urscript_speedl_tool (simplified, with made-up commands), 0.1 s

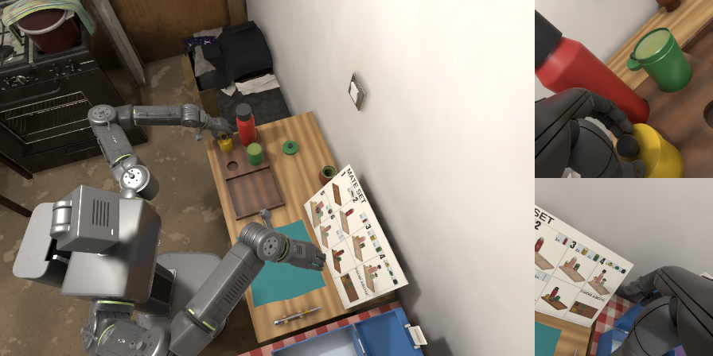R 52 885 211, 0 100 0, 100 0 -3, 81, tips 13 -10 103, 18 89 104, 3 90 105, -11 90 102, -24 88 86. L -230 1196 789, 3 100 0, -96 3 -28, 32, tips 12 -18 104, 20 -62 105, 5 -64 105, -9 -34 55, -18 -33 50. Base. Camera 1300, -4 90 44, 100 4 0

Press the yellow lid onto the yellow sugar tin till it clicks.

right: speedl(in_tool([0.000, 0.000, 0.000, 0.00, 0.00, 0.00]), a=5)
right: rq_move(0)
right: set_thumb([0.000, 0.000, 0.000])
right: set_index([0.000, 0.000, 0.000])
right: set_middle([0.000, 0.000, 0.000])
right: set_ring([0.000, 0.000, 0.000])
right: set_little([0.000, 0.000, 0.000])
left: speedl(in_tool([0.000, 0.000, 0.000, 0.00, 0.00, 0.00]), a=5)
left: rq_move(240)
left: set_thumb([-0.006, 0.101, 0.025])
left: set_index([0.004, -0.048, 0.009])
left: set_middle([0.002, -0.029, 0.009])
left: set_ring([0.000, 0.000, 0.014])
left: set_little([0.004, 0.000, 0.013])
set_base([0.000, 0.000, 0.00])
